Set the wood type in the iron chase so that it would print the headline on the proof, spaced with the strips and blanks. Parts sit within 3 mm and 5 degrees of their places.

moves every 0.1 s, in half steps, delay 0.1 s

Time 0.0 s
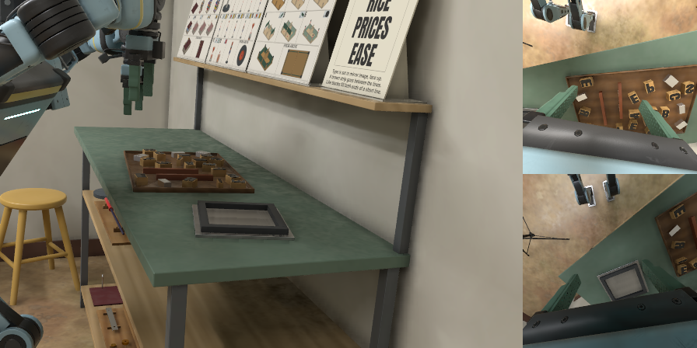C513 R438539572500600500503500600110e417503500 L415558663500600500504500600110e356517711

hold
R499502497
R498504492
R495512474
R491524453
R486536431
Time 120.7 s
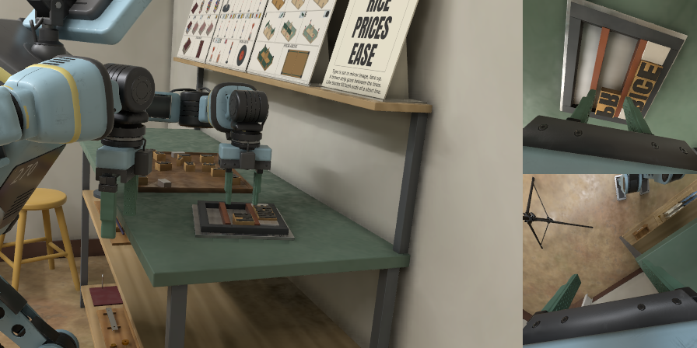C513 R451580475500600500503500600110e406537413 L498592573500600500598500521050e463550638

L459498611500472500500e456502608
L454500617500468500500e443500613
L451500620500466500500e433502608
L453500620501468502500e427502600
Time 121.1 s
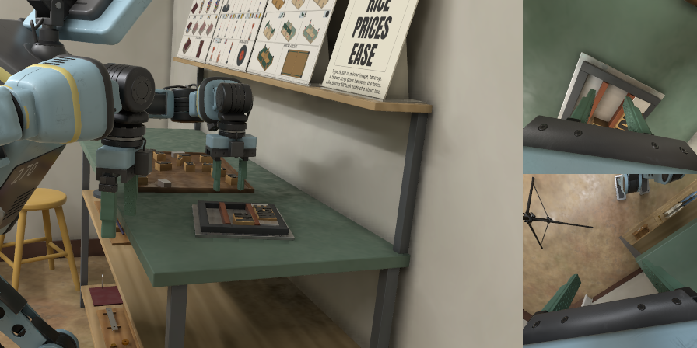C513 R451580475500600500503500600110e406537413 L488591596501600500591499542050e454551659

L453502620500468503500e418500595
L453500620500468503500e408496590
L452500622500468500500
L451500620501468502500
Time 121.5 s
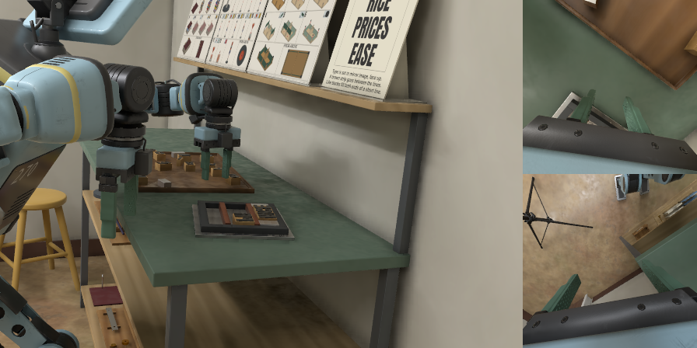C513 R451580475500600500503500600110e406538413 L477591622501600500578500563050e436551681

L452500619501466502500
L455500619501468502500
L455500619501468502500
L454500617500468500500
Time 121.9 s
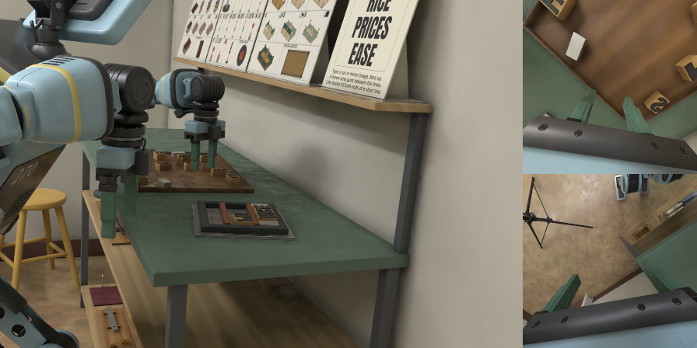C513 R451580475500600500503500600110e406538413 L467591648500600500560500580050e411549695

L452500619500468500500
L453500620501468502500
L455500619501468502500
L453500620501468502500e419494502
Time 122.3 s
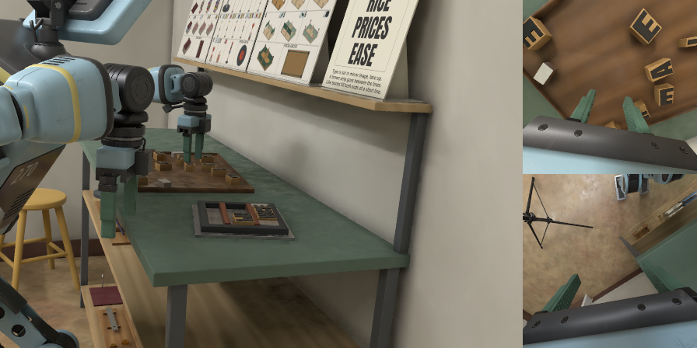C513 R451580475500600500503500600110e406538413 L456591674500600500539500592050e387546700

L453502620502468499500
L455504616502468499500
L456510608501470502500
L463514594501474502500
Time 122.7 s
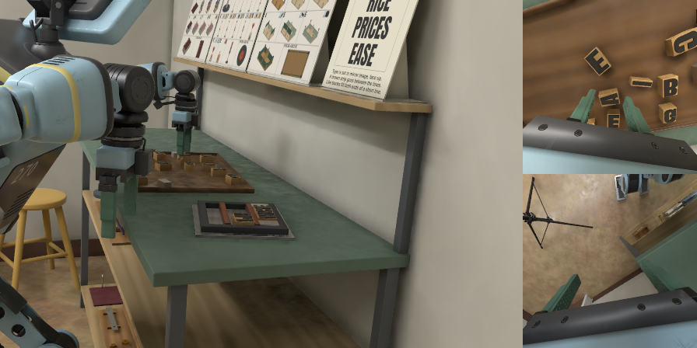C513 R451580475500600500503500600110e406537413 L446592700500600500516500599050e371544700

L475516567500482500500
L485516538502490499500
L494510515
L498504504
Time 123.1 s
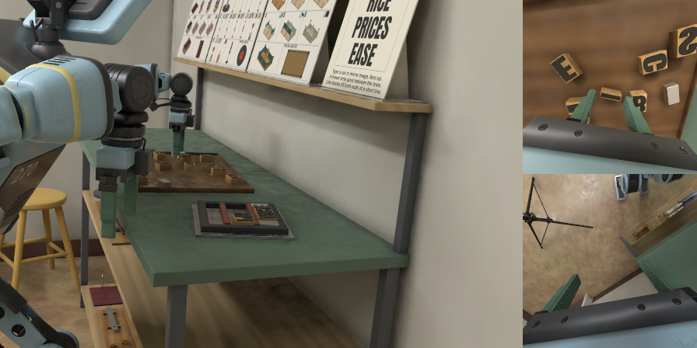C513 R451580475500600500503500600110e406537413 L440595713500600500504500600050e366543699

L500502500
hold
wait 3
L501502502
L504508502
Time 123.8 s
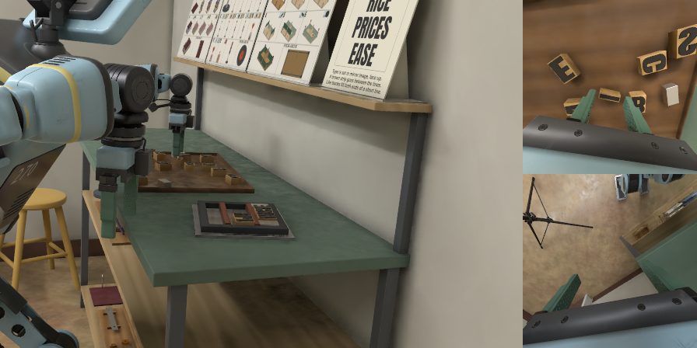C513 R451580475500600500503500600110e406537413 L440596713500600500504500600050e365543698

L503516500
L500522500
L500518500
L500510500
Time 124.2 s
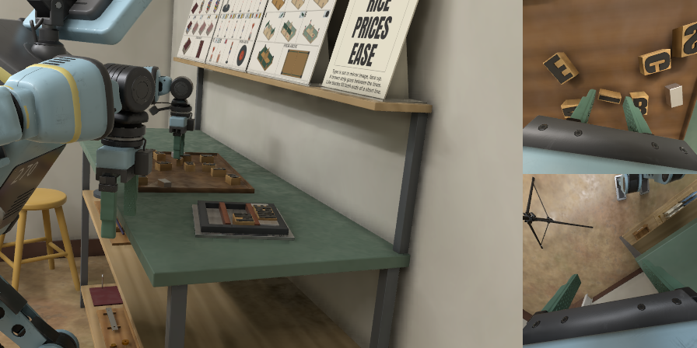C513 R451580475500600500503500600110e406537413 L441599713500600501504499600050e366543699

Le500506500
hold
L500500500
hold
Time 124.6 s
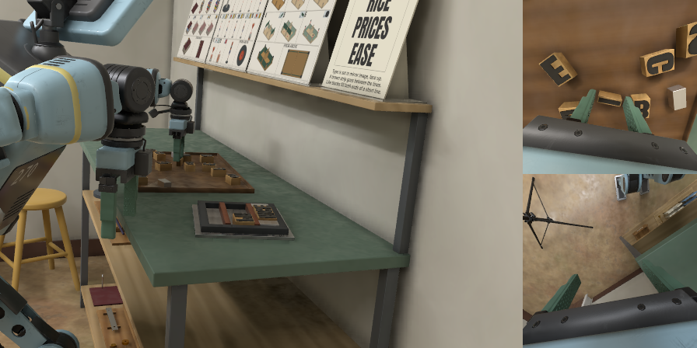C513 R451580475500600500503500600110e406538413 L441600713500600501504499600050e366544699

L500500500498500501460
L500500500498500501460
L500500500500500500460
L500500500500500500490
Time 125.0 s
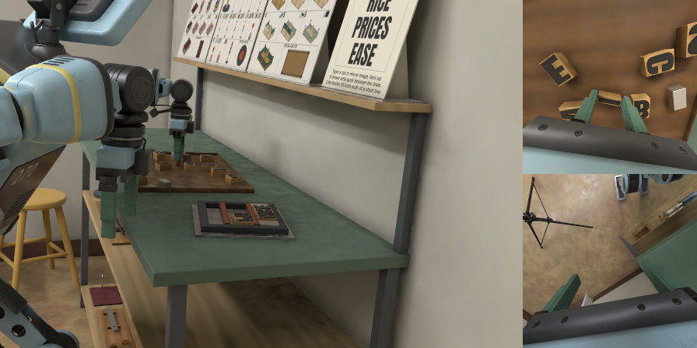C513 R451580475500600500503500600110e406538413 L441600713500600500504500600042e366544699

L498500501500500500490
L500500500500500500490
hold
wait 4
L500492500
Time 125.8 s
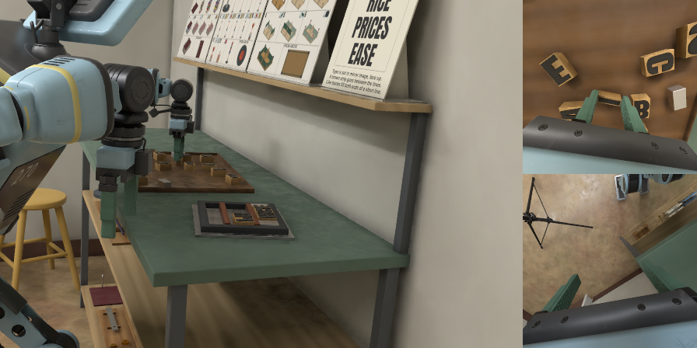C513 R451580475500600500503500600110e406538413 L441600713500600500504500600041e366544699

L500480500
L502460499
L502448493500502500500
L512456470500510500500
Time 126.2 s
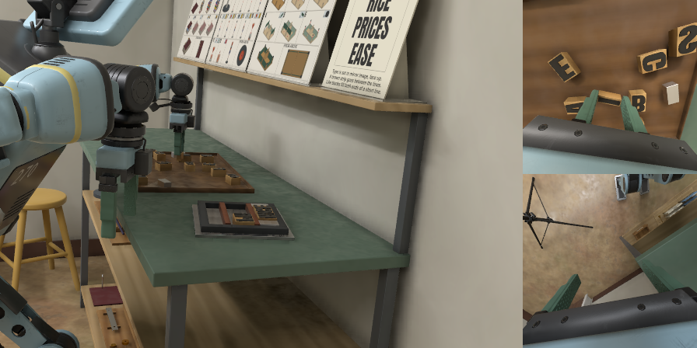C513 R451580475500600500503500600110e406538413 L441594713500600500504500600041e366543699

L521474444500516500500
L534488415500524500500
L542496393500530500500
L546500383500532500500
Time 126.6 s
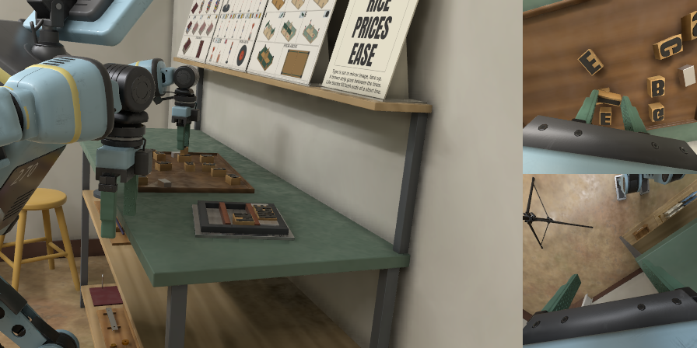C513 R451580475500600500503500600110e406538413 L447588698501600500519500598041e370543699

L548502381500534500500
L548502381498534501500
L548500381498534501500
L548500378499534498500e601516491
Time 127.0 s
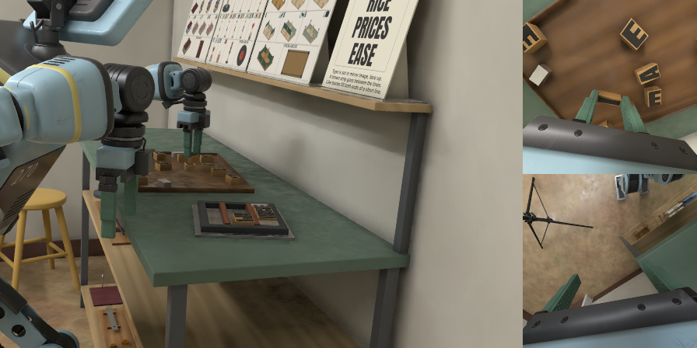C513 R451580475500600500503500600110e406538413 L458589672500600501543500590041e385546700

L548500378499534498500e604510482
L548500381500534500500e611508472
L548500381500532500500e615512461
L547500380498532501500e615508448
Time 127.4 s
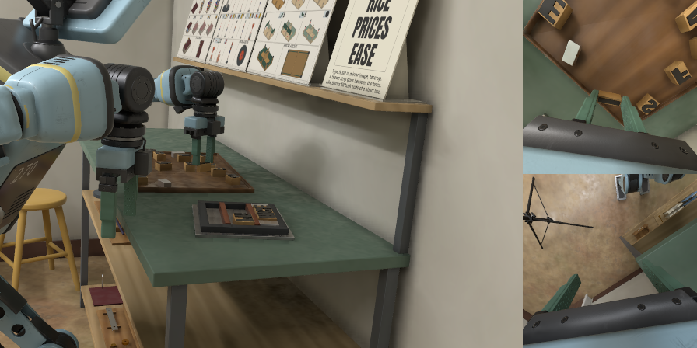C513 R451580475500600500503500600110e406537413 L468589646500600501565499576041e408548696

L548500378497534500500
L548500378499534498500
L547502380500534500500
L548500381499534498500e591500416
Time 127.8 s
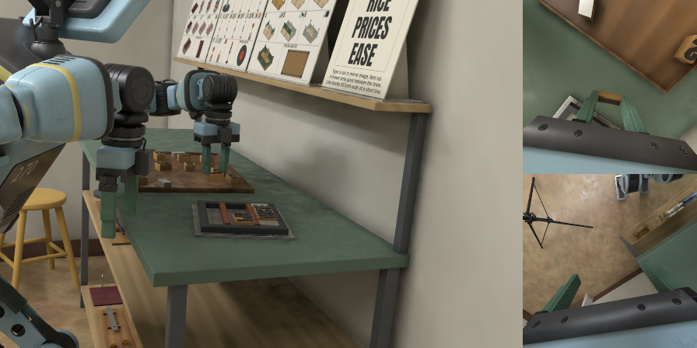C513 R451580475500600500503500600110e406537413 L479589620500600501582500558041e433550683

L548500381499534498500e584496406
L547500380499534498500e576498400
L547504380499534498500e566498395
L544510389500530500500e553498400
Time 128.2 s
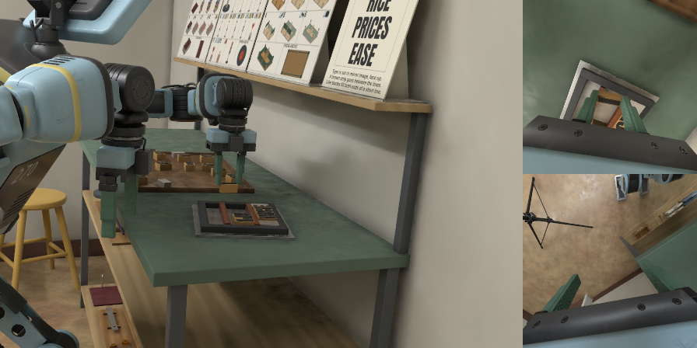C513 R451580475500600500503500600110e406537413 L490589594500600500594500535041e452550662

L538512404500526500500
L528514433499520498500
L517514463499512498500
L509510485
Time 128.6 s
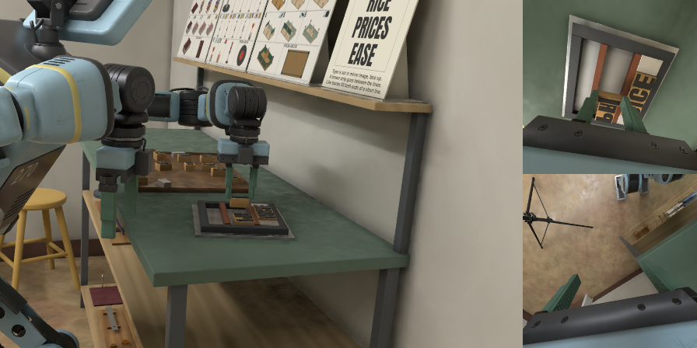C513 R451580475500600500503500600110e406538413 L497592576500600501598500517041e461550642

hold
hold
hold
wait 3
L497502500
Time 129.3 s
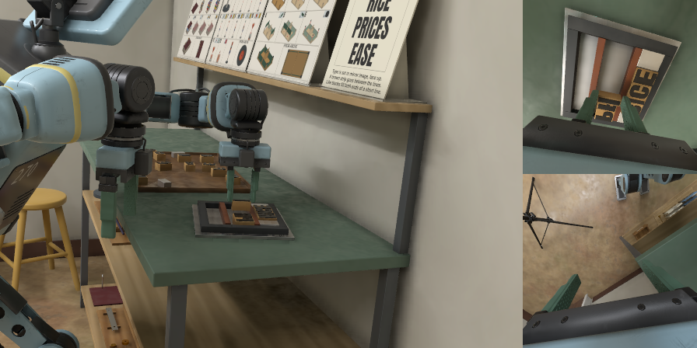C513 R451580475500600500503500600110e406538413 L498592575500600500599500517041e462551640

L496502498500502500500
L496504498
L497506500500502500500
L500510500
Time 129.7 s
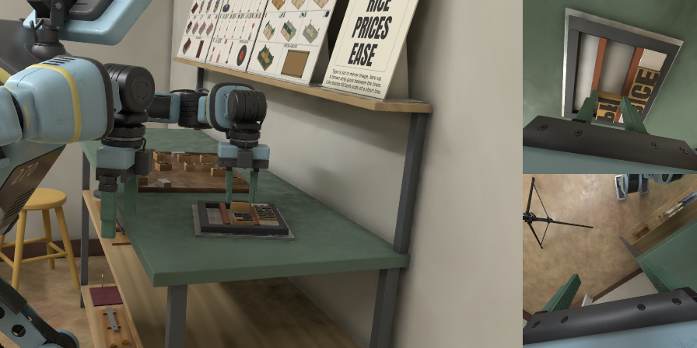C513 R451580475500600500503500600110e406538413 L497593574500600500599500516041e462551641

L500510500
L500510500
L500510500
L501510502
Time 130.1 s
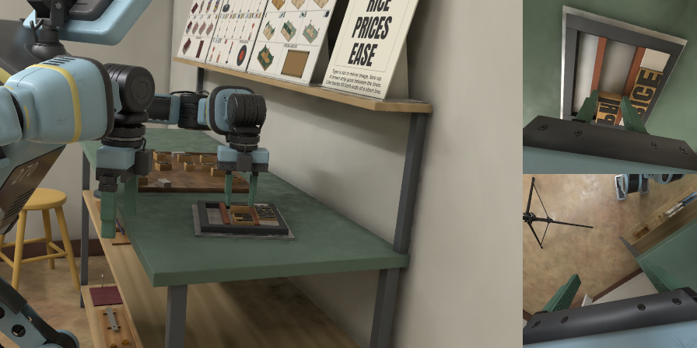C513 R451580475500600500503500600110e406538413 L497595574500600500599500515041e462553641

L503508500
L506506498
L505506496
L503508497
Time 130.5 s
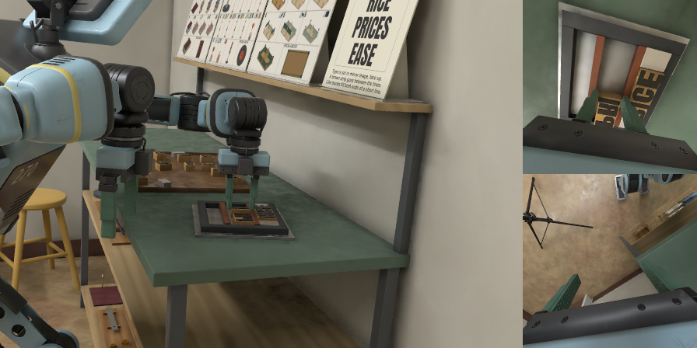C513 R451580475500600500503500600110e406538413 L498597574500600500599500515041e462553641

L504508499
L504508499
L502508499
L500508500
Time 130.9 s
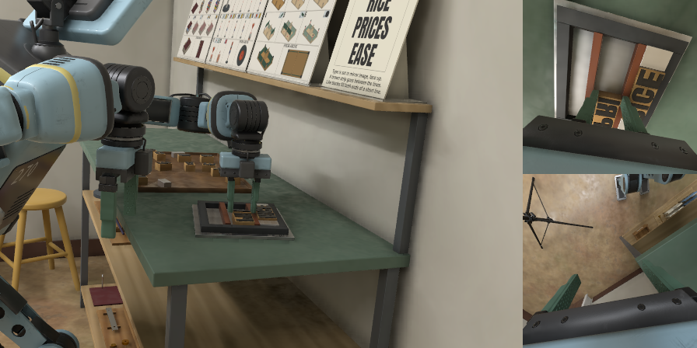C513 R451580475500600500503500600110e406538413 L499599574500600500599500515041e462554640

hold
hold
L500502500500500500510
L500502500500500500504
hold
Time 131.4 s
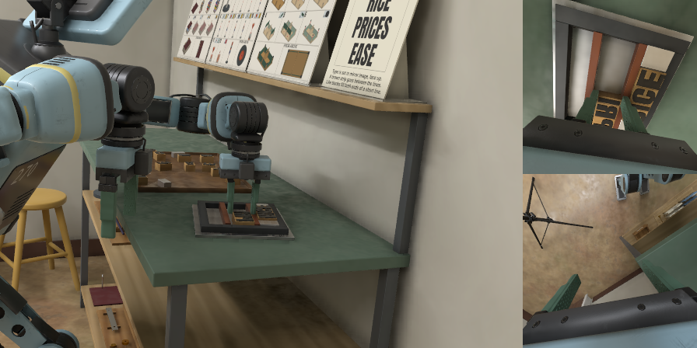C513 R451580475500600500503500600110e406538413 L499599574500600500599500515042e462555640

L502500499
hold
L500498500
hold
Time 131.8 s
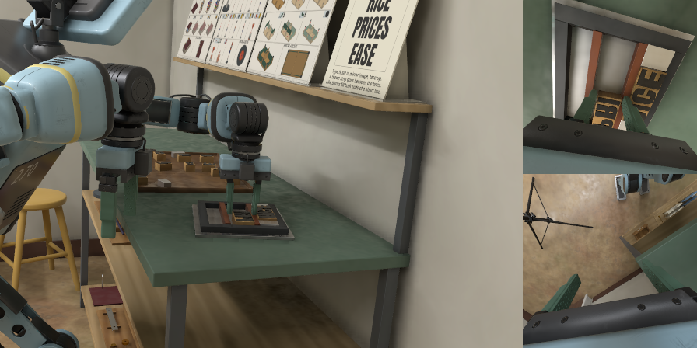C513 R451580475500600500503500600110e406538413 L499599574500600500599500515045e462555640

hold
hold
L500492500
L497480503500498500503
L491466515500494500500
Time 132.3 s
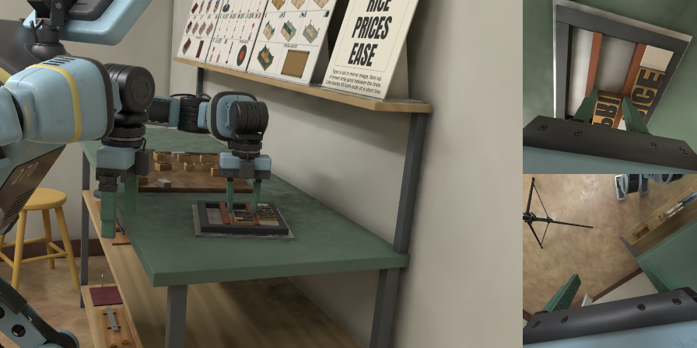C513 R451580475500600500503500600110e406538413 L499598574500600500599500515045e462554640

L485460533500488500500
L472470564500478500500e478486562
L458488588500470500500e462494590
L449496606500464500500e448500604
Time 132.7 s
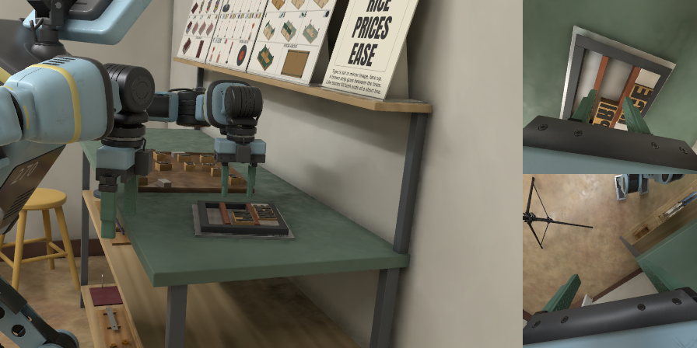C513 R451580475500600500503500600110e406537413 L494591584501600500596499528048e460551647

L446500614498460501500e436504606
L445500617498458501500e425502605
L444502618501458502500e416500599
L444500618501458502500e408498590
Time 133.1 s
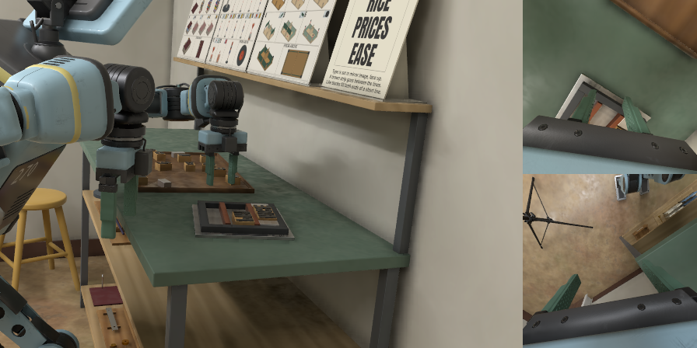C513 R451580475500600500503500600110e406538413 L482591608501600500584499555048e446552670

L444500618500460500500e396494584
L442502616500460500500e388492575
L442500616500458503500e382490567
L445500617500458503500e379486554
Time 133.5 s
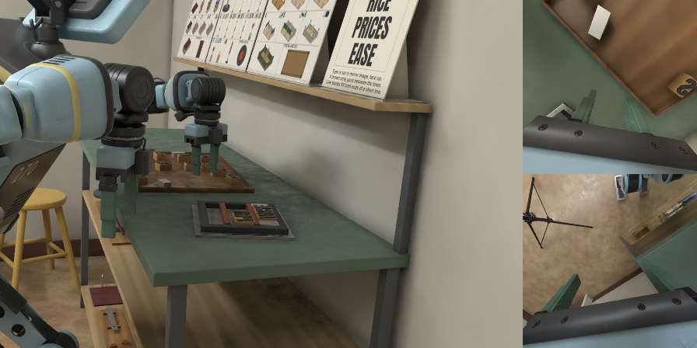C513 R451580475500600500503500600110e406537413 L469591633501600500563499578048e423551689

L445500617501460502500
L445500617501460502500
L444502615501458502500
L444500615500458500500
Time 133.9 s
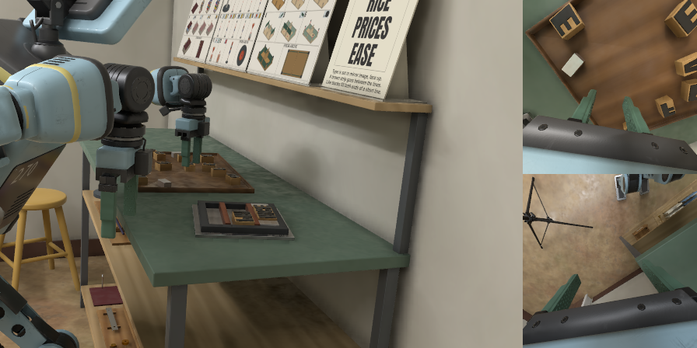C513 R451580475500600500503500600110e406537413 L457591659500600500536500593048e396547699

L445498617500460500500
L445498617501460502500e403488494
L444500615503460500500e416492488
L444500615502460499500e426492485
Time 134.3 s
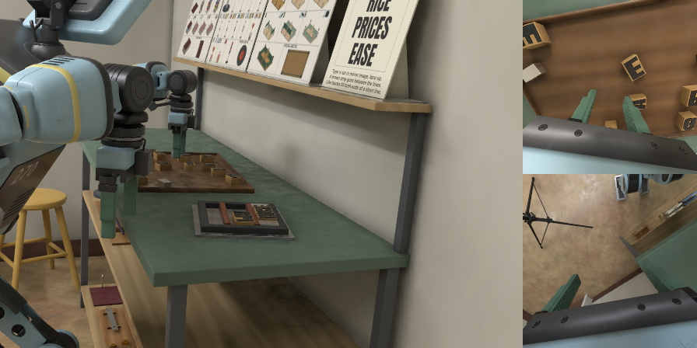C513 R451580475500600500503500600110e406538413 L444591684500600500505500600048e372543700

L445500617500458500500e437496486
L445502617500458500500
L446506614501460502500
L449510606501464502500
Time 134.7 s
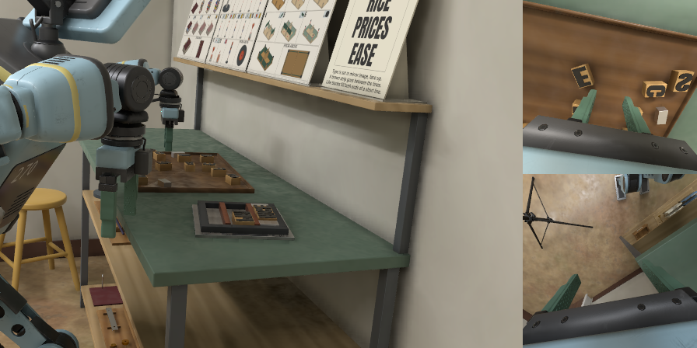C513 R451580475500600500503500600110e406537413 L432592709501600499474501597048e358542697

L456514592501468502500e485500494
L470516565503476500500e489504496
L483514537502486499500
L493510516
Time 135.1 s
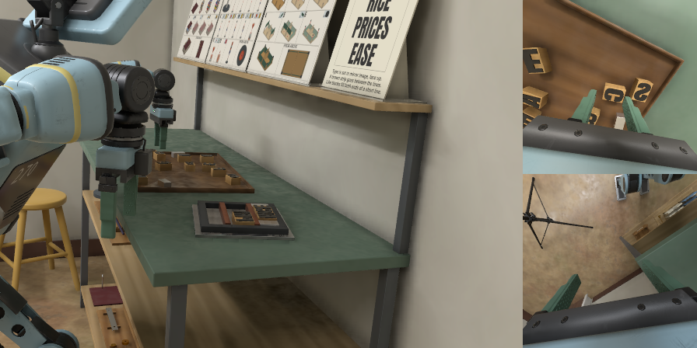C513 R451580475500600500503500600110e406538413 L423595727500600500454500589048e354542695

L498506504
hold
hold
hold
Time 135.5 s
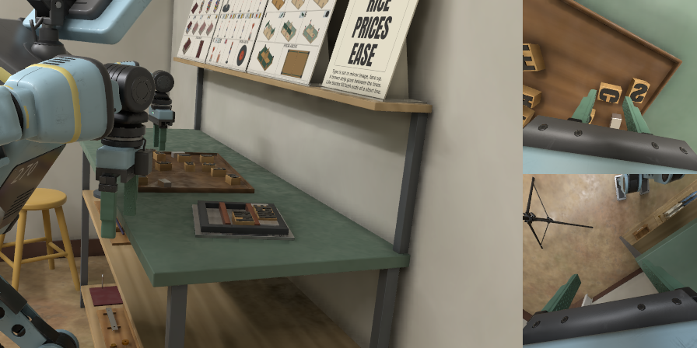C513 R451580475500600500503500600110e406537413 L423596728500600500453500588048e353542695

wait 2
L503504500
L504508502500502500500
L501516502
L500522500
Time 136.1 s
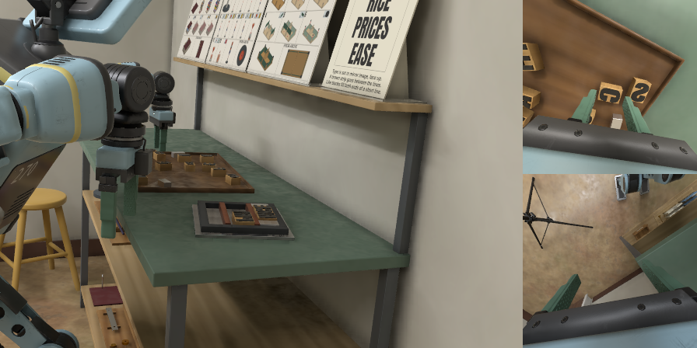C513 R451580475500600500503500600110e406537413 L423597728500600500454500589048e354542695

L500518500
L502510499
hold
L500502500
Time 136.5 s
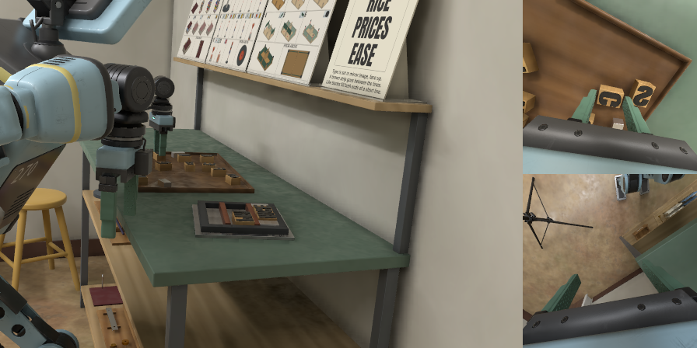C513 R451580475500600500503500600110e406537413 L423600728500600500454500589048e354542695

hold
hold
L500498500500500500460
L500498500500500500460
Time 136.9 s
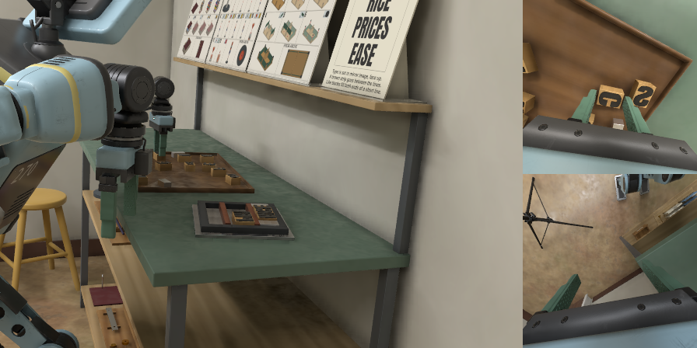C513 R451580475500600500503500600110e406537413 L423600728500600500454500589048e354542695

L500500500500500500460
L500500500500500500490
L500500500500500500490
L500500500500500500490
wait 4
L500490500
L500478500
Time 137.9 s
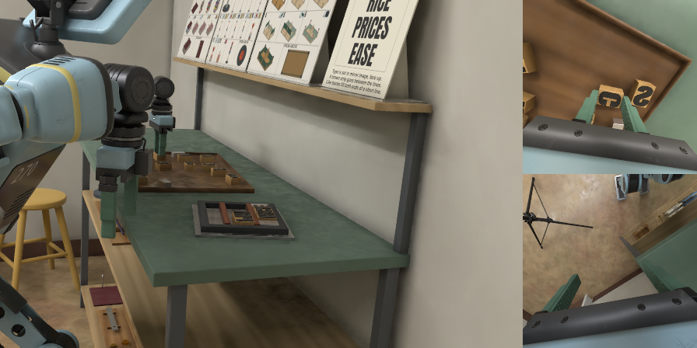C513 R451580475500600500503500600110e406537413 L423600728500600500454500589041e354542695

L500460497
L505448491500498500500
L514456470500492500500e504504502
L527474445500486500500
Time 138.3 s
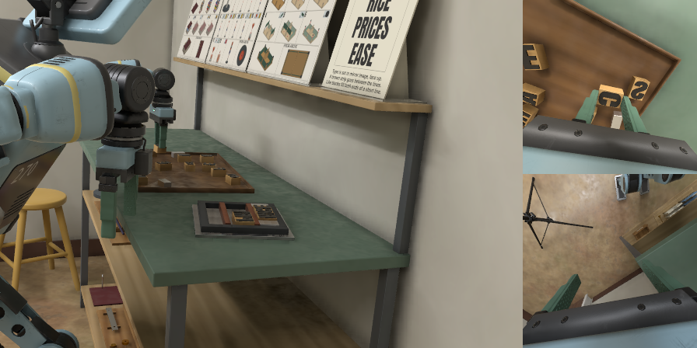C513 R451580475500600500503500600110e406537413 L423592727501600500454500589041e354541695

L541488418500480500500
L549498396500476500500
L554500386500472500500
L556500382499472498500e550508514
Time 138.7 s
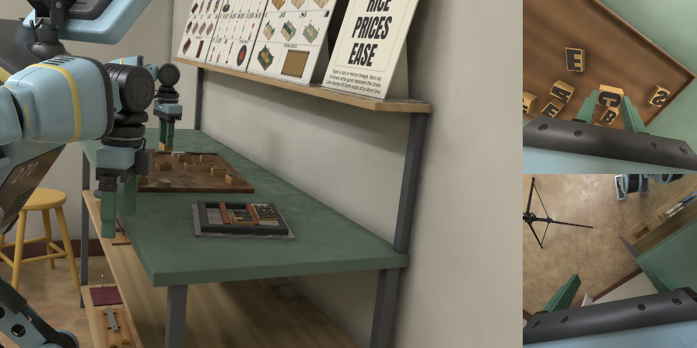C513 R451580475500600500503500600110e406537413 L432589710500600501442500581041e357541696

L556502382497472500500e564514515
L558500381497470500500e577514515
L558500381499470498500
L556500382499472498500
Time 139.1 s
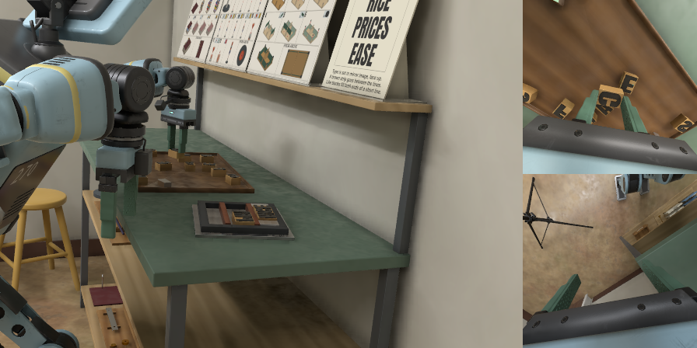C513 R451580475500600500503500600110e406537413 L444589685500600500425500567041e370543699

L556502382499472498500
L558500384499470498500
L558500384499470498500
L556500382499472498500
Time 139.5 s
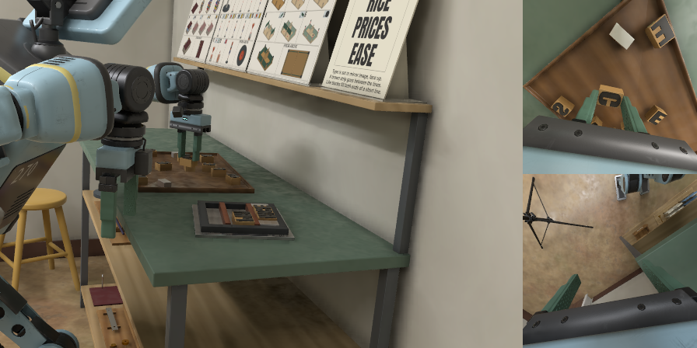C513 R451580475500600500503500600110e406537413 L457589659500600501413500549041e394547699

L556500382497472500500e625518458
L556500382499470498500e625510442
L556500382499470498500e619508431
L556500382499472498500e612508422
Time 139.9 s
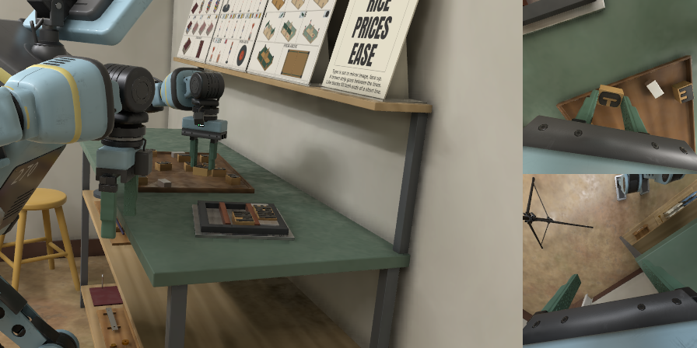C513 R451580475500600500503500600110e406538413 L470589633500600500404500529041e422551690

L556500382499472498500e604506413
L556500382499470498500e595504405
L558502381497470500500e581486406
L556504385499472498500e571476401
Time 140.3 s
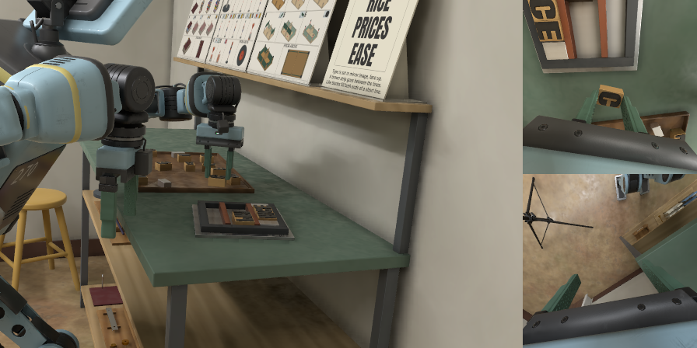C513 R451580475500600500503500600110e406538413 L483589608500600501400500508041e445552671

L552508393499474498500e558486404
L546512404499478498500
L534514431499484498500
L521514462499490498500
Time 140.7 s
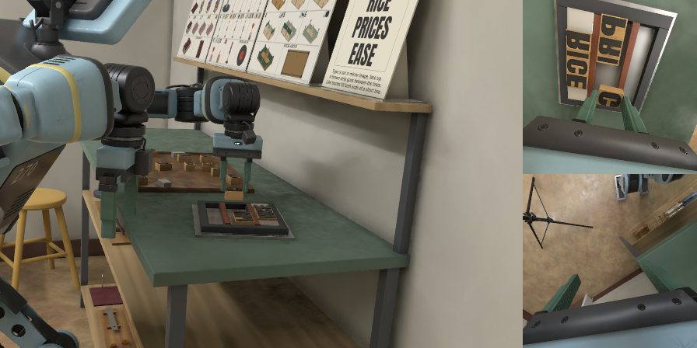C513 R451580475500600500503500600110e406537413 L494590584500600500401500488041e458549650

L510510487
L503504497
hold
L500500500
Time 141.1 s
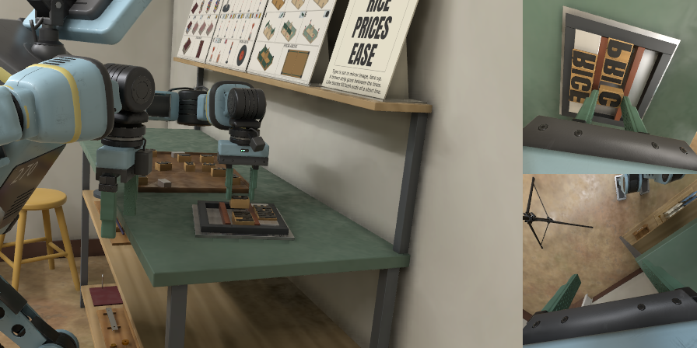C513 R451580475500600500503500600110e406537413 L497592579500600500401500484041e460550645

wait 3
L499502498
L495502497
L495504497
L499506498
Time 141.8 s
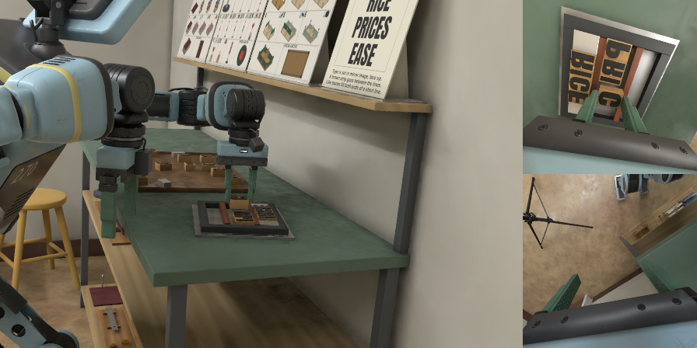C513 R451580475500600500503500600110e406537413 L496593578501600500401501484041e460551645

L500510500
L500510500
L500510500
L499510498
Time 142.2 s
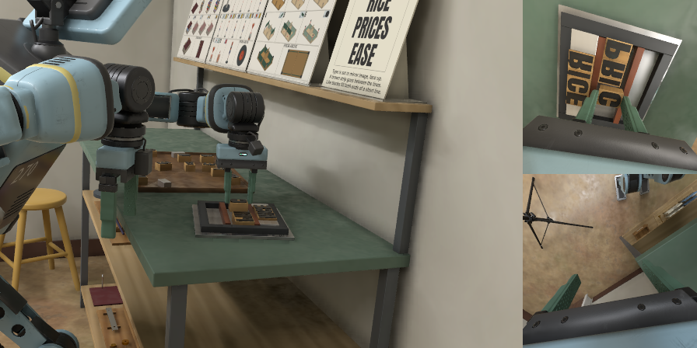C513 R451580475500600500503500600110e406537413 L496595578501600500401501484041e460552645

L500510500
L504508499
L506506498
L506506498
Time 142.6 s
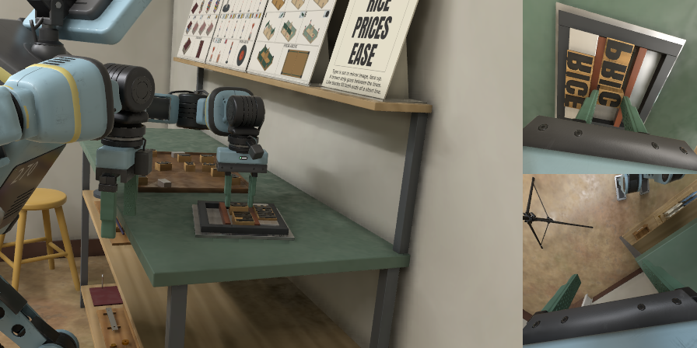C513 R451580475500600500503500600110e406537413 L497597578500600500401500484041e460553645

L506508498
L504508499
L504508499
L503508497
